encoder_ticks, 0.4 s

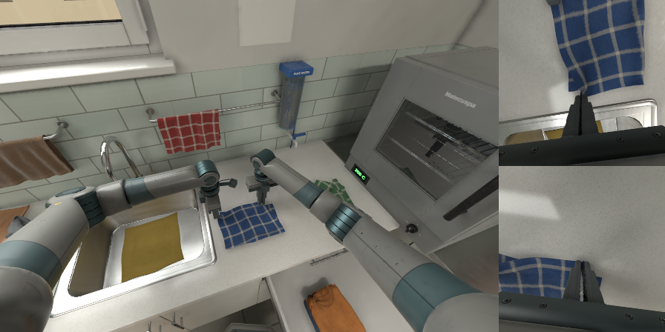R joints 48 6 -57 67 41 -94 27, 654 -21 924, 0 0 -100, 34 -94 0, 6. L joints 54 34 -78 99 60 -86 -7, 559 168 945, 0 0 -100, -94 -34 0, 2. Torso joints 942. Base. Head 3 45. Camera 138 5 1669, 70 4 -71, 5 -100 0
2600,2111,1400,2810,2518,981,2356,6,2667,2433,1163,3173,2728,1066,1966,2,942,0,0,2048,2083,2559

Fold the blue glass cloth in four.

2597,2103,1396,2806,2513,982,2361,7,2667,2433,1163,3173,2729,1066,1966,0,942,0,0,2048,2083,2559
